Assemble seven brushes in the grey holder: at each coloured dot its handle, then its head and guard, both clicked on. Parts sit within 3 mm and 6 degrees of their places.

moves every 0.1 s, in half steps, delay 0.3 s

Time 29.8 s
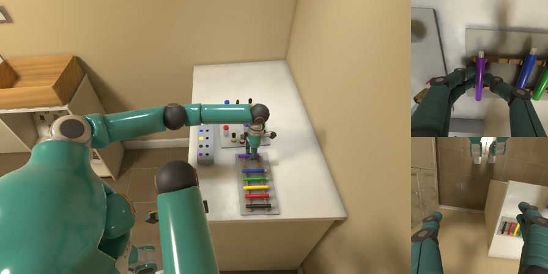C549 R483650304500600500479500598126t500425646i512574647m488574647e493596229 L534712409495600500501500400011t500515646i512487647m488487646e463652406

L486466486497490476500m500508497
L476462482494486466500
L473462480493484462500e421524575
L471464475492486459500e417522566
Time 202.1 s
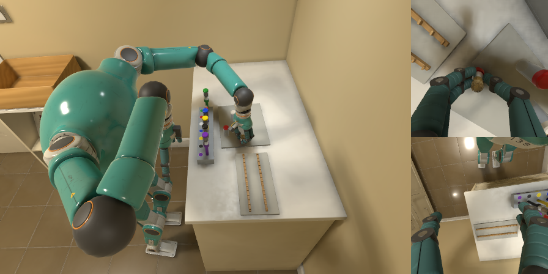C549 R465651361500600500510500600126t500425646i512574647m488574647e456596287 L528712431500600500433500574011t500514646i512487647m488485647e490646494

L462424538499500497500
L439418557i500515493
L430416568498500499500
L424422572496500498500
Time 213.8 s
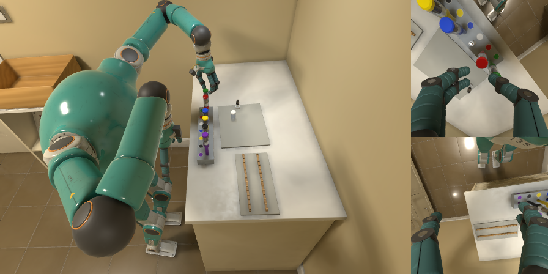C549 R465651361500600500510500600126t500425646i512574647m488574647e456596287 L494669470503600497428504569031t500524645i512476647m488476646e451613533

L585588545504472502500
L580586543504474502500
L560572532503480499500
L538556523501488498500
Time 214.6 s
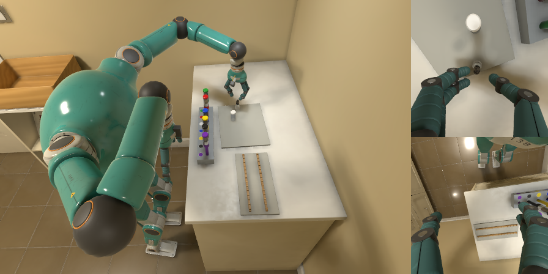C549 R466651361500600500510500600126t500425646i512574647m488574647e456596287 L526698489499600500408500539031t500525645i512476647m488476646e464629527

L498522499
L497546497
L497556497
L499550497
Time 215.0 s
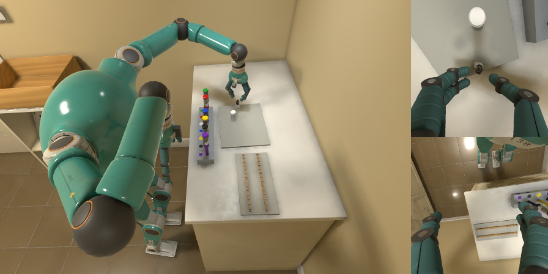C549 R465651361500600500510500600126t500425646i512574647m488574647e456596287 L527699489500600500408500538031t500525645i512476647m488476646e465630527

L501534498
L500516500t500496500i500505500m500504500
hold
Lt500496500i500505500m500504500
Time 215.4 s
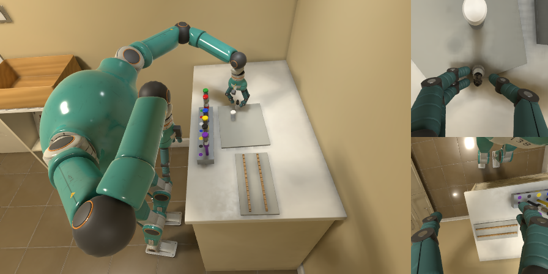C549 R466651361500600500510500600126t500425646i512574647m488574647e456596287 L526709489500600500408500538031t500525645i512476647m488476646e465635526

Lt500496500i500505500m500504500
L500500500t500496500i500505500m500504500
Lt500496500i500505500m500504500
Lt500496500i500505500m500504500
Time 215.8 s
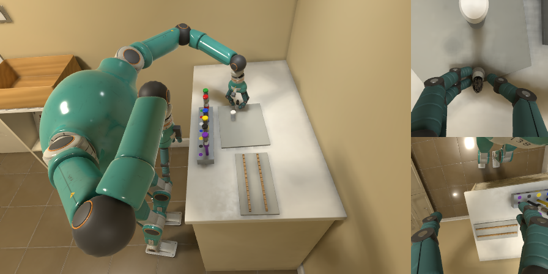C549 R465651361500600500510500600126t500425646i512574647m488574647e456596287 L526711489500600500408500538024t500521645i512481647m488480646e466636526

Lt500496500i500505500m500504500
Lt500498500m500505500
Lt500497499i500503499m500502499
Lt500490495i500508496m500507497
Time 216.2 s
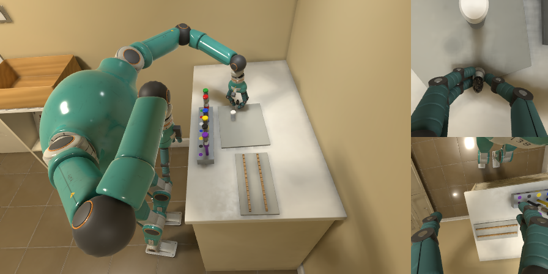C549 R465651361500600500510500600126t500425646i512574647m488574647e456596287 L526711489500600500408500538014t500516645i512486647m488484646e466636526

Lt500483492i500513494m500512495
L498496499t500482491i500514493m500514494
L492476492t500483492i500515493
L483448484498500499500t500484493
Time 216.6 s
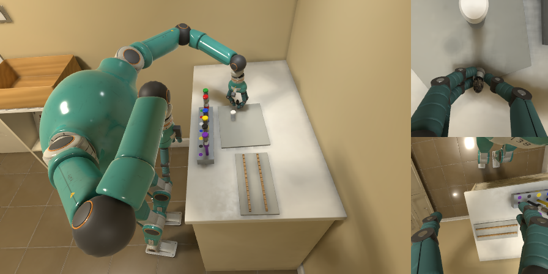C549 R465651361500600500510500600126t500425646i512574647m488574647e456596287 L526711489500600500408500538011t500515645i512488647m488486646e465636526

L469422476499500497500e483454514
L456408466e481446514
L450402459499500497500
L448402458
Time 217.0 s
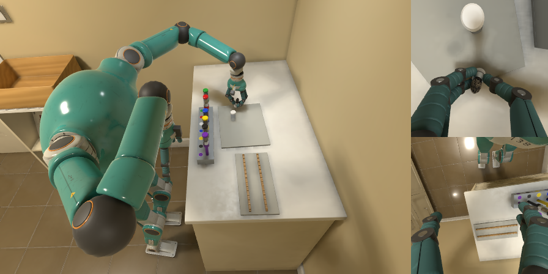C549 R466651361500600500510500600126t500425646i512574647m488574647e456596287 L525706487500600500408500538009t500513644i512488647m488486646e464633527

L444406457498500499500
L442410452
L438414447498500499500
L432424445499500497500
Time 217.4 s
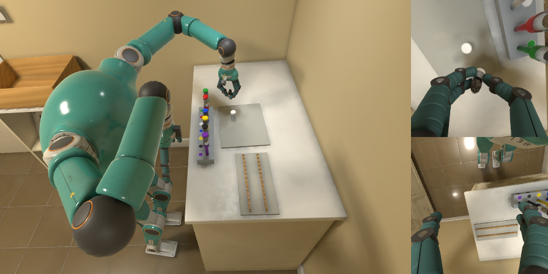C549 R465651361500600500510500600126t500425646i512574647m488574647e456596287 L514685478503600500408503539009t500513644i512488647m488486646e460622530

L426448440499500497500
L424484437498500499500
L441540451
L463584469498500499500
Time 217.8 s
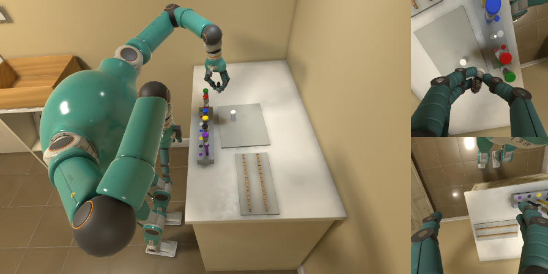C549 R465651361500600500510500600126t500425646i512574647m488574647e456596287 L503669469504600499408504539009t500513644i512488647m488486646e458615530

L481586483e508528501
L492560492e504518500
L496532498e502512501
hold
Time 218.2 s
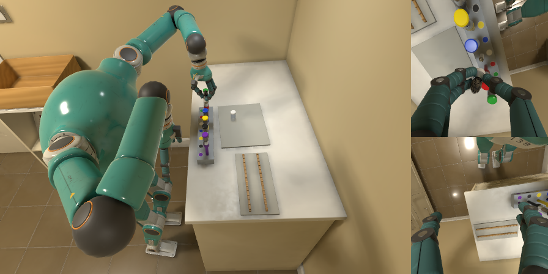C549 R465651361500600500510500600126t500425646i512574647m488574647e456596287 L488673457506600499408506538009t500513644i512488647m488486646e462618528

hold
hold
hold
hold
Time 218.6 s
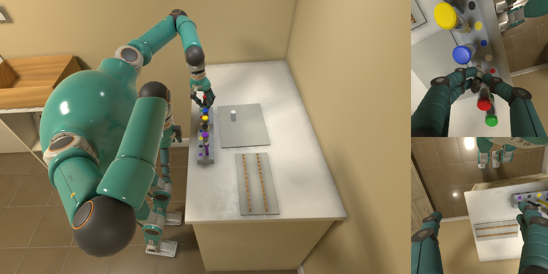C549 R465651361500600500510500600126t500425646i512574647m488574647e456596287 L487682456506600498408506538009t500513644i512488647m488486646e463621528

L504510500494500498500
L507518499493500495500t500485494i500516493m500515494
L503522499495500496500
L500520500
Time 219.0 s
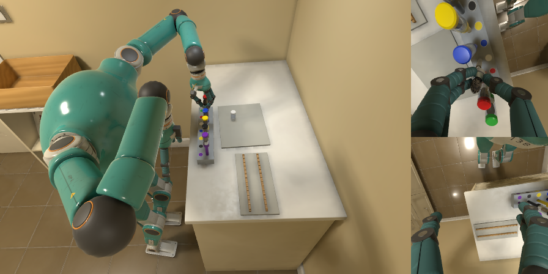C549 R465651361500600500510500600126t500425646i512574647m488574647e456596287 L487682456506600498408507538009t500513644i512488647m488486646e463621528

L500520500
L500518500
L500514500
hold
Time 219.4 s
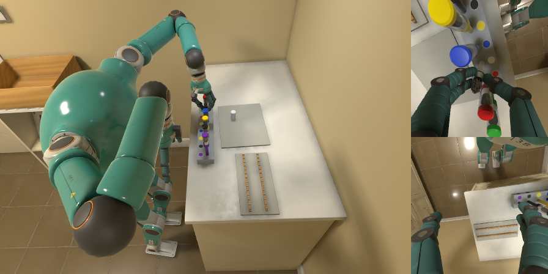C549 R465651361500600500510500600126t500425646i512574647m488574647e456596287 L488686456509599495408510538009t500513644i512488647m488486646e461622529

L500508500500500500500
hold
hold
hold
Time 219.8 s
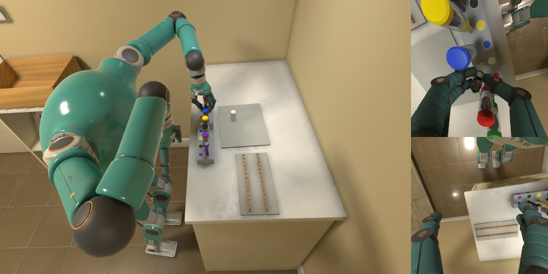C549 R465651361500600500510500600126t500425646i512574647m488574647e456596287 L488688456509599495408510538009t500513644i512488647m488486646e461623529

L499514502t500475487i500523488m500523489
L499524502t500467479i500530482m500530484
L497528501t500467479i500531481m500531483
L497530501t500466477i500531482m500530484
L499524502t500467478
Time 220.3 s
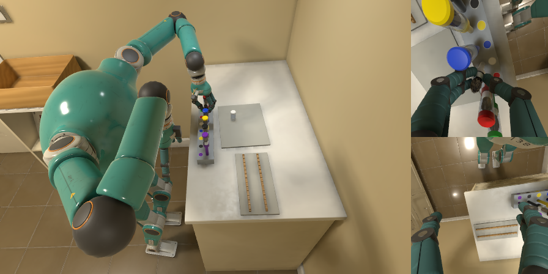C549 R465651361500600500510500600126t500425646i512574647m488574647e456596287 L488688455510599494408511538008t500513644i512488647m488486646e461624529

L498520504
L498506504
L500494504
L501492503
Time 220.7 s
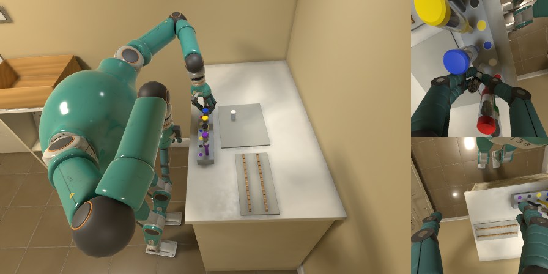C549 R465651361500600500510500600126t500425646i512574647m488574647e456596287 L488690455510599494408512538006t500510642i512488646m488485646e461625529

hold
hold
hold
hold
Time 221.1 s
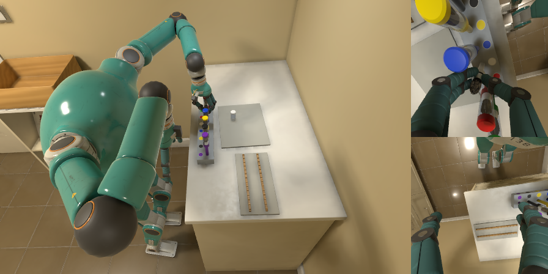C549 R466651361500600500510500600126t500425646i512574647m488574647e456596287 L488689456509599494408510538005t500510642i512490646m488486646e461624529

L499502502t500475485i500522488m500523489
L500506500t500491496i500508497m500508497
Lt500501500i500499500m500499500
Lt500502500i500498499m500500499
Lt500503500i500497499m500499499
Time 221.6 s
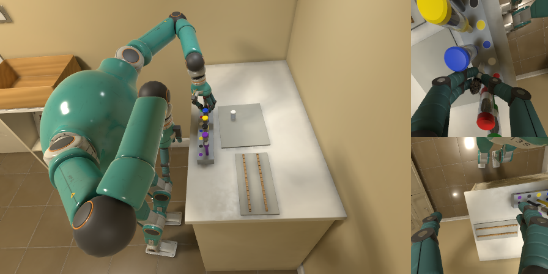C549 R465650361500600500510500600126t500425646i512574647m488574647e456596287 L488689456509599494408511538005t500510642i512490646m488486646e461624529

L500496500t500503500i500496499m500498499
L500472500t500511502i500487500m500493500
L501442503t500513502m500493500
L507410503502500501500t500508502i500492501m500496501
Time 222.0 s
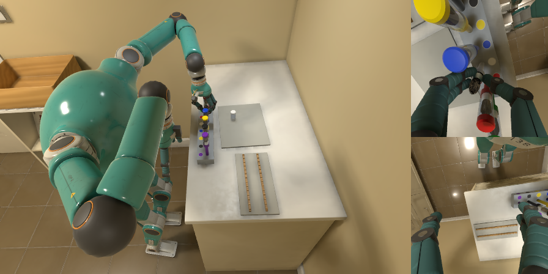C549 R465651361500600500510500600126t500425646i512574647m488574647e456596287 L488690456509599495408510538012t500514643i512487646m488481646e461624529

L518400508
L551438517503500503500
L583496529505500509500m500501500
L593548533505500509500
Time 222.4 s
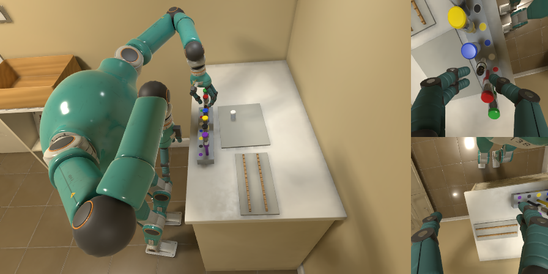C549 R465650361500600500510500600126t500425646i512574647m488574647e456596287 L489675456509599495408510538032t500525645i512476646m488475646e460619529

L587578530506500507500
L578594527504500506500e530544480
L569598523505500504500t500501501
L551582517504500502500
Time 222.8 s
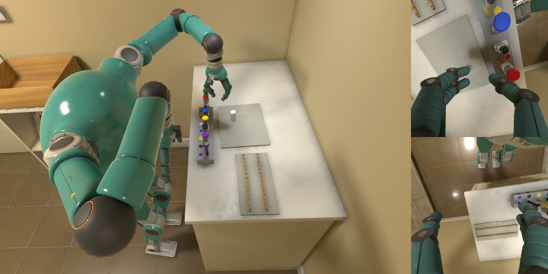C549 R466651361500600500510500600126t500425646i512574647m488574647e456596287 L506676462504600498408504538032t500524645i512476647m488476647e464620527

L530562511
L515532506
hold
hold
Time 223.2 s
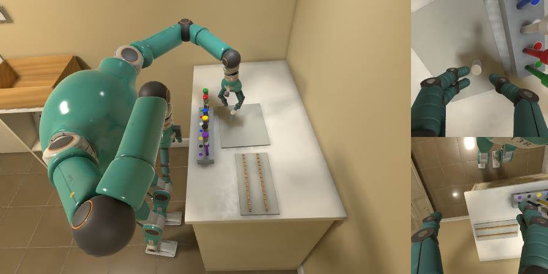C549 R465651361500600500510500600126t500425646i512574647m488574647e456596287 L518693467500600500408500538032t500525646i512476647m488476647e470630522

hold
L501514498
L499528497
L499534497
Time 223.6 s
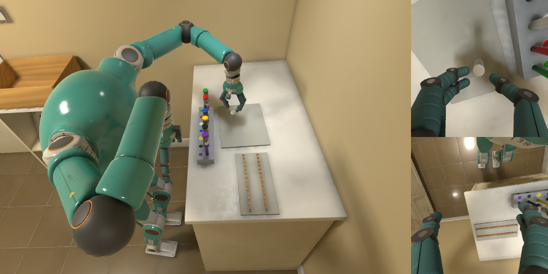C549 R465651361500600500510500600126t500425646i512574647m488574647e456596287 L520697468500600500408500538033t500526646i512476647m488476647e471631522

L500532500
L500524500
L500512500t500495500i500504500m500505500
L500504500t500488500i500512500m500512500
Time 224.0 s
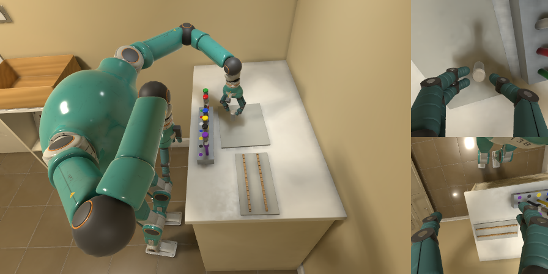C549 R465651361500600500510500600126t500425646i512574647m488574647e456596287 L520701467500600500408500538033t500526646i512476647m488476647e471634522

Lt500497499i500502500m500502500
Lt500488496i500509497m500509497
Lt500480491i500514494m500516494
Lt500474487i500520492m500521491
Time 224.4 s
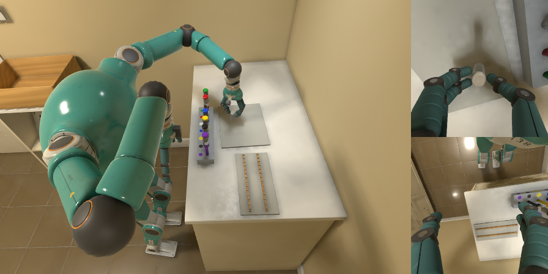C549 R465651361500600500510500600126t500425646i512574647m488574647e456596287 L520705467500600500408500538020t500519646i512482647m488482647e471635521

L498494499t500479490i500516494m500519493
L492474499t500484493i500511496m500515494
L483448495
L466420488
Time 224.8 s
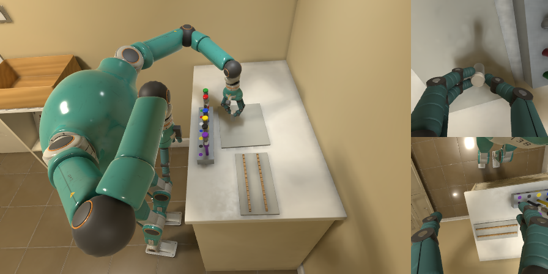C549 R465651361500600500510500600126t500425646i512574647m488574647e456596287 L519705467500600500408500538014t500515644i512485645m488483646e471635521

L452402484
L446396484499500497500t500483493i500512496m500516494
L442398482t500481491i500514495m500518493e483444510
L437402480498500499500t500478489i500516494m500520492
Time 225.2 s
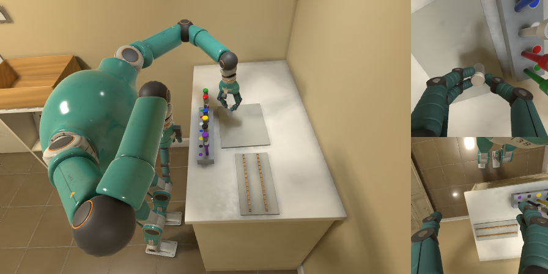C549 R466651361500600500510500600126t500425646i512574647m488574647e456596287 L514692465501600500408501538015t500516644i512485645m488483646e469630523

L434408476498500499500t500477488i500517493m500521491
L424426474499500497500
L420456473
L447498482498500499500
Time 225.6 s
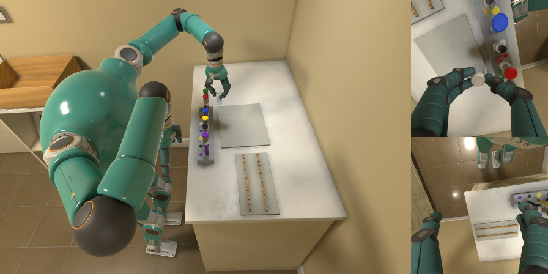C549 R466651361500600500510500600126t500425646i512574647m488574647e456596287 L501670461503600499408503538014t500515644i512485645m488483646e465619526

L477530492
L494530498t500480490i500515494m500519492
Lt500485493i500511496m500515494
hold
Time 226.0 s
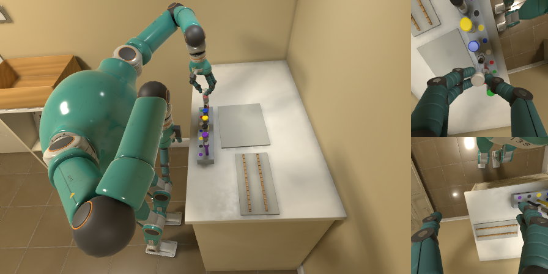C549 R465651361500600500510500600126t500425646i512574647m488574647e456596287 L488664456505600499408505538014t500515644i512485645m488483646e463614527

hold
L501506498502500501500
L502516496504500502500
L502530496
L498542499
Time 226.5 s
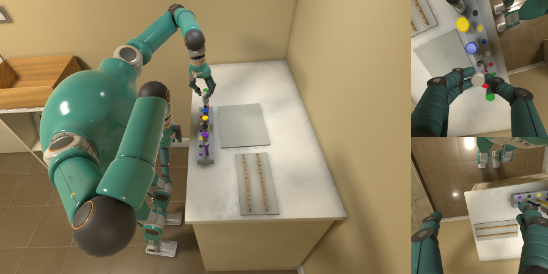C549 R465651361500600500510500600126t500425646i512574647m488574647e456596287 L488666456505600498408505538014t500516644i512485645m488483646e463615527

L498546499
L500544500
L500540500
L500532500
